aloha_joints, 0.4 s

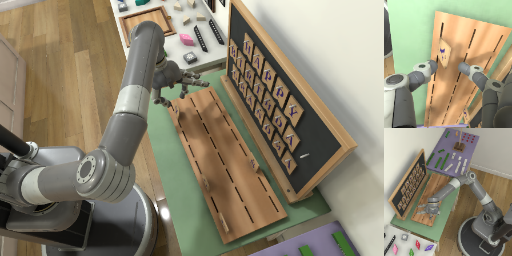R joints 16 63 99 99 -108 114 19, 502 334 130, 15 1 -99, 86 49 14, 38, tips 0 -32 176, 30 120 161, 0 29 178, -30 125 157. Torso joints 549. Base. Camera 630 -249 851, -7 53 -85, 100 0 -8
[0.279, 1.100, 1.735, 1.724, -1.884, 1.987, 0.324, 0.25, 0.000, -0.032, 0.176, 0.030, 0.120, 0.161, 0.000, 0.029, 0.178, -0.030, 0.125, 0.157, 0.549, 0.000, 0.000, 0.000]

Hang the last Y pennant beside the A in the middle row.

[0.300, 1.042, 1.732, 1.833, -1.911, 1.927, 0.174, 0.25, 0.000, -0.032, 0.176, 0.030, 0.123, 0.158, 0.000, 0.029, 0.178, -0.030, 0.124, 0.157, 0.549, 0.000, 0.000, 0.000]
